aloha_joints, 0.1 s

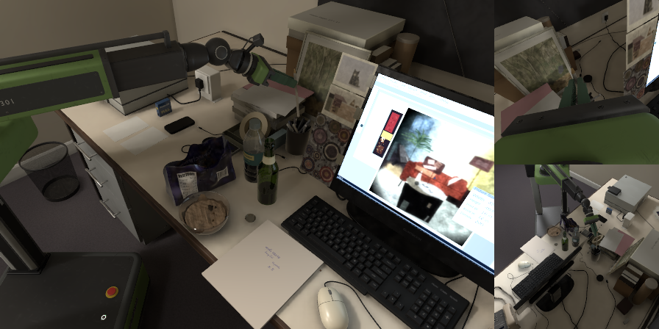R joints -25 157 -17 -30 -161, 877 352 275, 84 24 -48, 27 -96 0, 7. Torso joints 638. Camera 751 -583 766, -1 75 -66, 100 1 -1
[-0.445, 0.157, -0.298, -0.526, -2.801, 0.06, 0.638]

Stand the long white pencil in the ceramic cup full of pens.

[-0.445, 0.157, -0.296, -0.528, -2.803, 0.00, 0.610]
